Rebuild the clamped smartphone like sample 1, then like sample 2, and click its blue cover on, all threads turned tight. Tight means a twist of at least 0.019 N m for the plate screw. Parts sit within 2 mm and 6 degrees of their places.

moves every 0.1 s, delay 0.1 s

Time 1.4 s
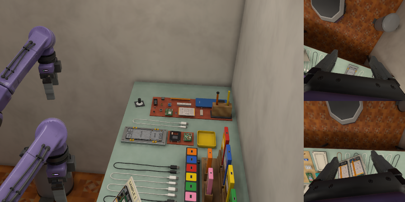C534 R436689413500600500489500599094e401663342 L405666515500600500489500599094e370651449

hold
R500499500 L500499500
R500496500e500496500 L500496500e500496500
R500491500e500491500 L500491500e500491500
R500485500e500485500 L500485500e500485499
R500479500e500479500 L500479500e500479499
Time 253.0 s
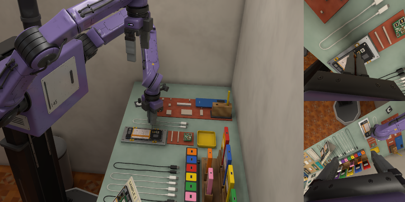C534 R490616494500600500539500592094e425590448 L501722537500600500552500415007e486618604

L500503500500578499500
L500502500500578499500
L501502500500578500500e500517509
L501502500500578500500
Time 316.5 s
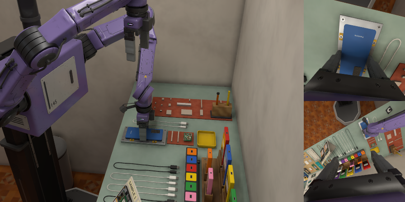C534 R489616494500600500539500592094e425590448 L492732530501600500511500599074e492621592

L500501500
L500499500
L500498500
hold
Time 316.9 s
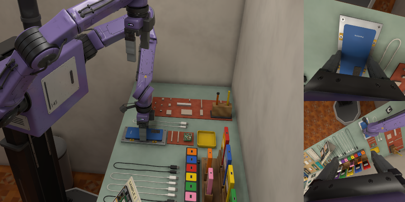C534 R490616494500600500539500592094e425590448 L492732530501600500511500599074e492621592

L500497499
hold
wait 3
L500497499500500500520
hold
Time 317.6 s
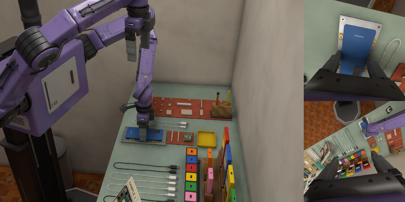C534 R490616494500600500539500592094e425590448 L492732530501600500511500599074e492620592

hold
hold
L500496501e499501505
L500488501e496497509
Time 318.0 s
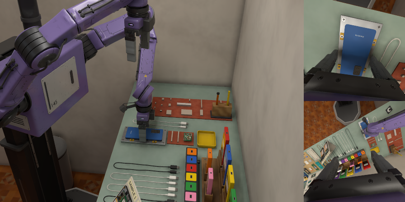C534 R490616494500600500539500592094e425590448 L492731530501600500511500599094e492620592

L498475501e491490514
L495461502e484482519
L491451504e479478524
L487446507e474477528
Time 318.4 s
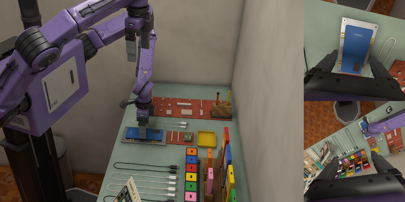C534 R490616494500600500539500592094e425589448 L492725530501600500511500599094e490618595

L485450508
L486459508
L489472506
L494485503
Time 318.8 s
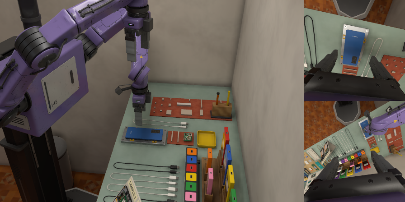C534 R490616494500600500539500592094e425590448 L488709532501600500511500599094e482611604

hold
L500498500
hold
hold
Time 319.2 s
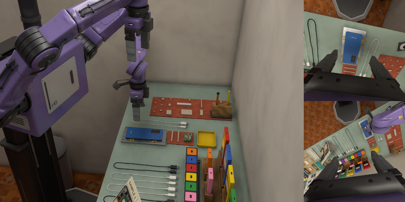C534 R490616494500600500539500592094e425590448 L486706533501600500511500599094e479609606

hold
hold
hold
hold
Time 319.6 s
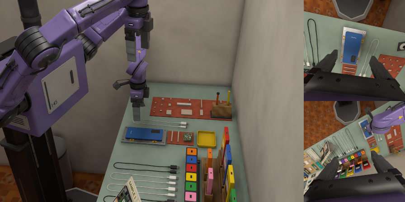C534 R490616494500600500539500592094e425590448 L486706533501600500511500599094e479609606

hold
hold
hold
